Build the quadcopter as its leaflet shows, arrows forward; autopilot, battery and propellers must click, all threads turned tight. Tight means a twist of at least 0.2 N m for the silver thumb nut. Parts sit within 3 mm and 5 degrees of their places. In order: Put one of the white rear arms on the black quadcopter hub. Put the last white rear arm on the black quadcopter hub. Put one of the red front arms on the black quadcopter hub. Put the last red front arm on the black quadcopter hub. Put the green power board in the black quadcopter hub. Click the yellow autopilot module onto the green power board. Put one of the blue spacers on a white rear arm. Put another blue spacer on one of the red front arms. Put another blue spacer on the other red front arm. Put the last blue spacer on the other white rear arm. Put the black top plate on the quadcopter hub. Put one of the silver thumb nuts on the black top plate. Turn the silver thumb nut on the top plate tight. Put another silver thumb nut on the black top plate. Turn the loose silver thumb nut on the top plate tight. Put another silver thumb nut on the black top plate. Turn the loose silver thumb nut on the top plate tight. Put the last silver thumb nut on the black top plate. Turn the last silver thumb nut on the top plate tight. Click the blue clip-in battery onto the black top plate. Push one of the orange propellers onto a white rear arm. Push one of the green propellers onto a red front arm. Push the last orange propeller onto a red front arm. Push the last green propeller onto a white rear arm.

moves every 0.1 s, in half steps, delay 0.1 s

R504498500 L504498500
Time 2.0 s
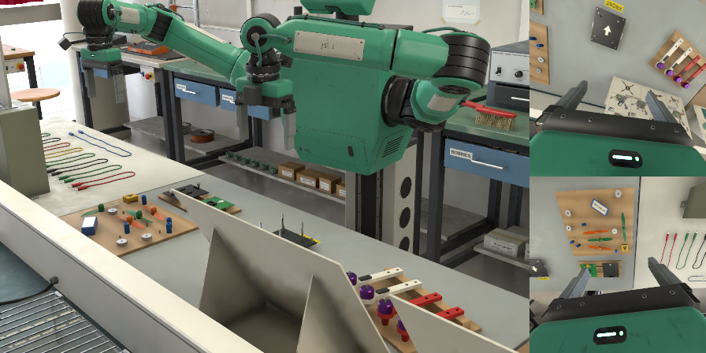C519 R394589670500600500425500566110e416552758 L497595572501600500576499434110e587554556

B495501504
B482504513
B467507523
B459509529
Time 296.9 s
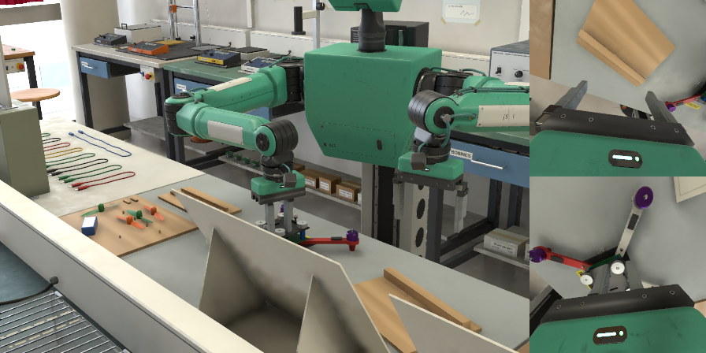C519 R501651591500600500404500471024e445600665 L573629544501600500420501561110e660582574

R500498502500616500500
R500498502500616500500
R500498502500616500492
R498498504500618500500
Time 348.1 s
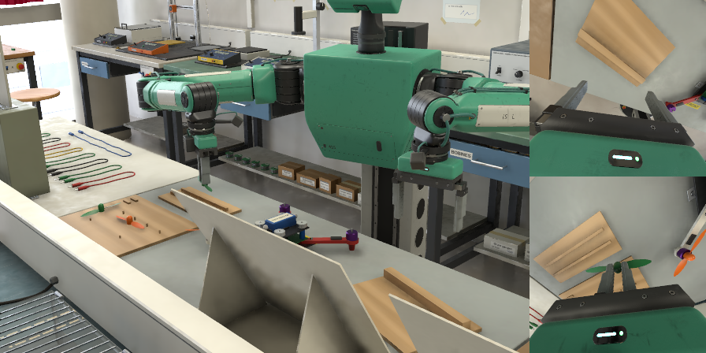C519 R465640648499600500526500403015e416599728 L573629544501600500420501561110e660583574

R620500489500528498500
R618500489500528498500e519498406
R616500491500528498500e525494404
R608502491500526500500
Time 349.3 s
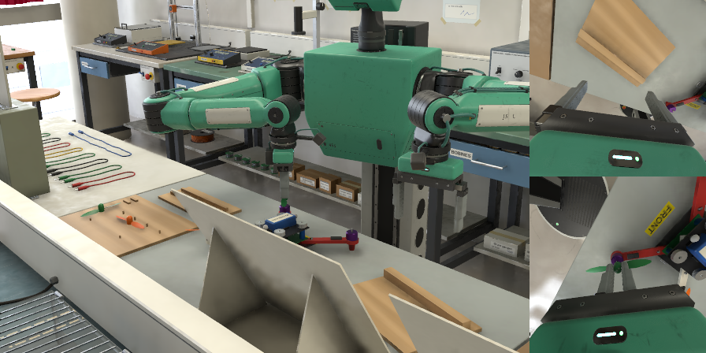C519 R505650643499600500492500400015e427605691 L573629544501600500420501561110e660582574

hold
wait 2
R498498502
R496500504
hold
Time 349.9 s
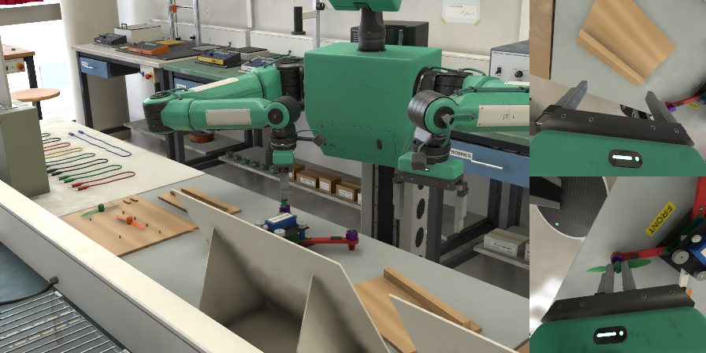C519 R505650643499600500492500400015e427605691 L573629544501600500420501561110e660582574

hold
R500498502
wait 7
R500502504
R500504504
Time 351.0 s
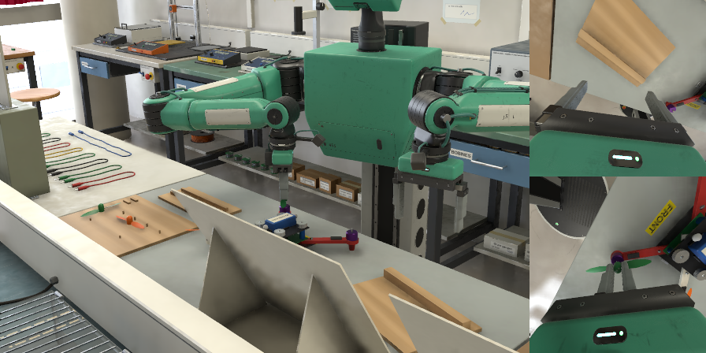C519 R505650643499600500492500400015e427605691 L573629544501600500420501561110e660582574

R500508502500498498500
R500510502
R500512504500500500500
R500510504
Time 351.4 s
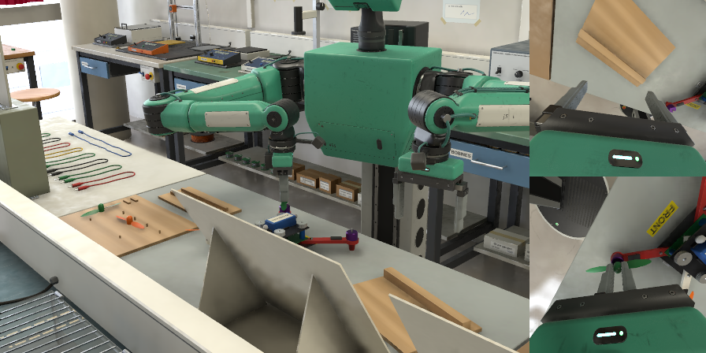C519 R505653643500600500493500400015e427607692 L573629544501600500420501561110e660582574

hold
R500502502
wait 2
R500506502
R500510504
R500516504
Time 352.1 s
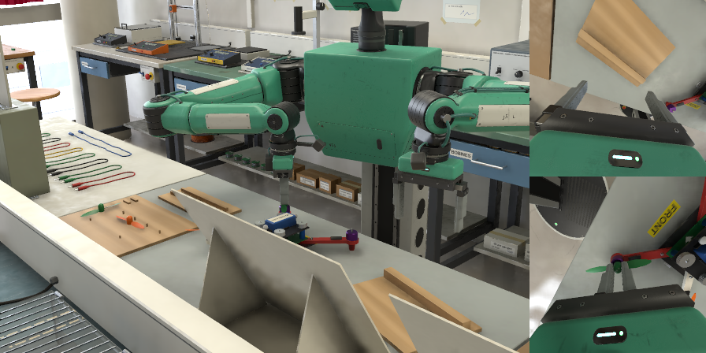C519 R505654643500600499492499400015e427607692 L573629544501600500420501561110e660582574

R500520504
R500522504
R500524502
hold
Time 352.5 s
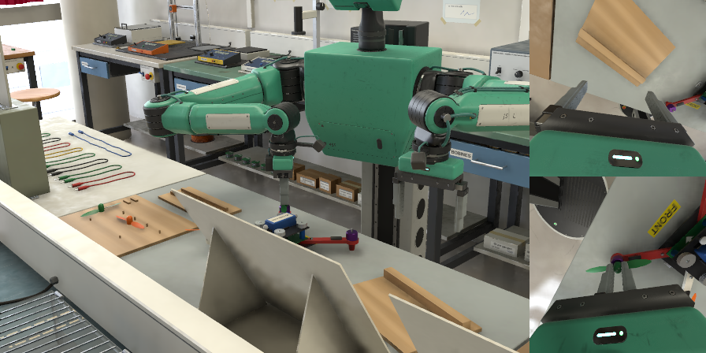C519 R505654643499600499492499400015e427607692 L573629544501600500420501561110e660582574

hold
R500518504
R500510504
R500502504
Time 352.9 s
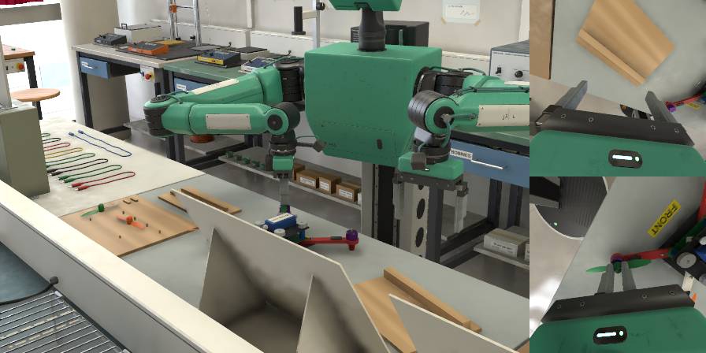C519 R505654643500600500493500400015e427607692 L573629544501600500420501561110e660582574

R500494504
R500490502
R500488502
hold
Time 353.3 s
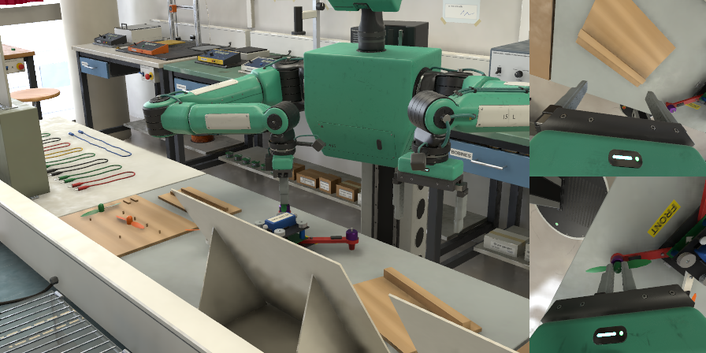C519 R505653643500600500493500400015e427607691 L573629544501600500420501561110e660582574

R500494504
hold
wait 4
R500500502
R500502502
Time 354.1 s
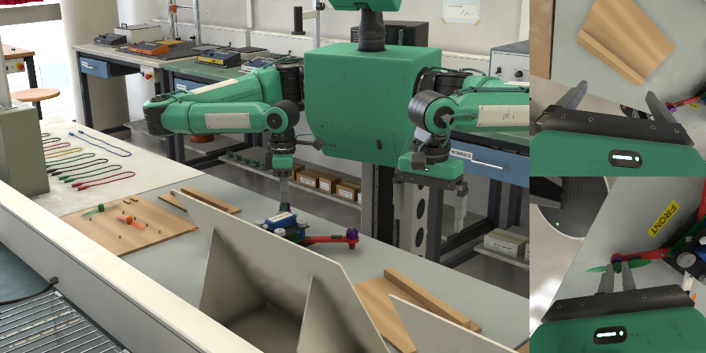C519 R505653643500600501493501400015e427607691 L573629544501600500420501561110e660582574

R500502502
R498502502
hold
R500498504500500500510
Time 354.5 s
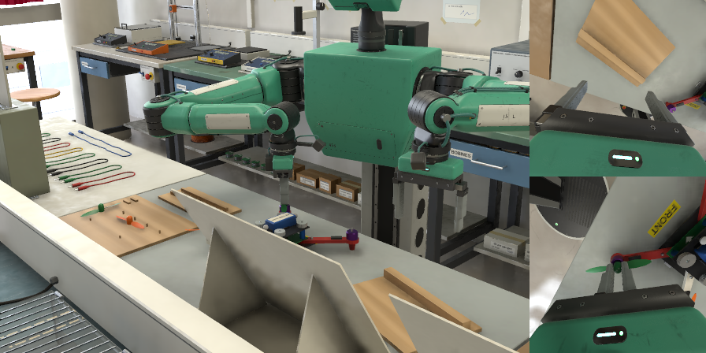C519 R505654643500600500493500400015e427607692 L573629544501600500420501561110e660582574

hold
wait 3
R500500502
hold
hold
